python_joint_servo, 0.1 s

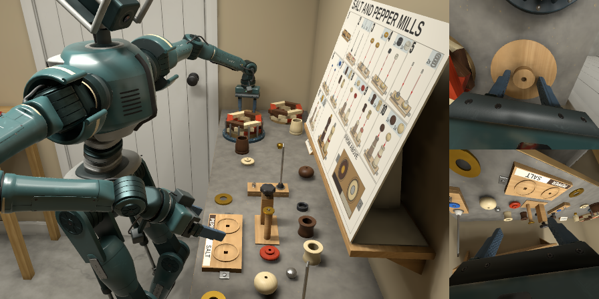R joints 114 90 -135 128 -84 24 -24, 406 -246 145, 51 60 -62, -77 64 -1, 94. L joints 91 94 -121 56 -73 66 -126, 240 737 33, -1 0 -100, -100 -9 1, 56. Torso joints 455. Base. Camera 646 -853 662, -28 85 -45, 95 31 0
right.servo_j([1.985, 1.573, -2.348, 2.237, -1.471, 0.418, -0.420])
right.gripper.move(0.094)
left.servo_j([1.593, 1.635, -2.114, 0.980, -1.271, 1.146, -2.197])
left.gripper.move(0.056)
torso.move(0.455)
base.move(0.000, 0.000, 0.000)

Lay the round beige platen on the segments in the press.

left.servo_j([1.580, 1.622, -2.131, 0.969, -1.244, 1.125, -2.205])
